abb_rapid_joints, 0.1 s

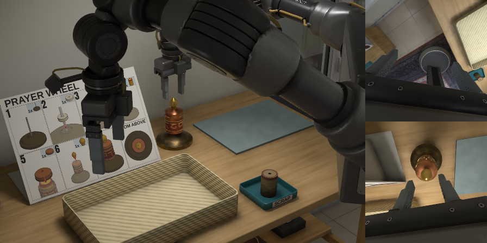R joints 99 43 -117 56 -75 17 145, 602 -509 177, 0 0 -100, -65 -76 0, 50. L joints 134 26 -123 86 -83 39 141, 552 282 433, 0 0 -100, 0 -100 0, 110. Torso joints 765. Base. Camera 241 1179 982, 17 -87 -47, -98 -19 -1
T_ROB_R: MoveAbsJ [98.8,42.7,-117.4,56.5,-75.4,16.9,144.9], vmax, fine, tool0;
T_ROB_R: g_MoveTo 49.8;
T_ROB_L: MoveAbsJ [133.8,26.1,-123.4,86.1,-82.6,39.1,140.9], vmax, fine, tool0;
T_ROB_L: g_MoveTo 110.0;
Set_torso [764.5];
Set_base [0.0,0.0,0.0];

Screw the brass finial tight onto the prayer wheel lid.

T_ROB_R: MoveAbsJ [107.1,46.0,-121.4,67.6,-76.8,17.9,144.4], vmax, fine, tool0;
T_ROB_L: MoveAbsJ [133.8,26.1,-123.3,86.2,-82.6,39.1,141.0], vmax, fine, tool0;
Set_base [-0.1,0.0,0.0];
